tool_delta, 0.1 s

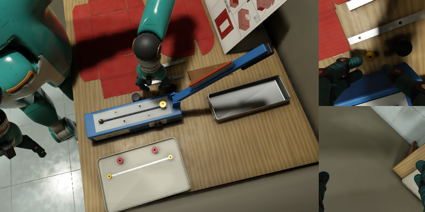R -360 544 50, -23 88 -42, 52 48 71, 126, tips 0 -75 146, 12 74 147, -12 74 147. L -53 761 352, 1 100 -1, 99 -1 -16, 28, tips 0 23 146, 12 -22 146, -12 -22 147. Base. Camera 829, -4 94 34, 100 5 0

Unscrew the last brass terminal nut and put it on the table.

R500500500 L497502471500500512501t500500500i500500500m500500500 B500500500
